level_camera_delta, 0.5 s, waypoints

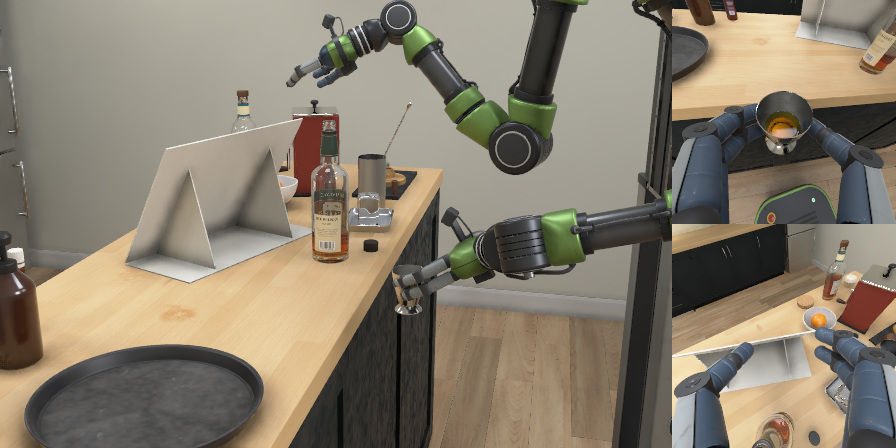R -63 205 1727, -63 54 56, 67 1 74, 67, tips 0 -43 145, 12 42 146, -12 42 146. L 122 473 1233, -77 50 40, 46 0 89, 44, tips 0 30 145, 12 -32 147, -12 -28 146. Base. Camera 1491, 0 29 96, 100 1 0

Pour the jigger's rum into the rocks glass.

R500499498500500500501t500500500i500501500m500501500 L500500498500500500485t500490498i500510498m500509498 B506453473
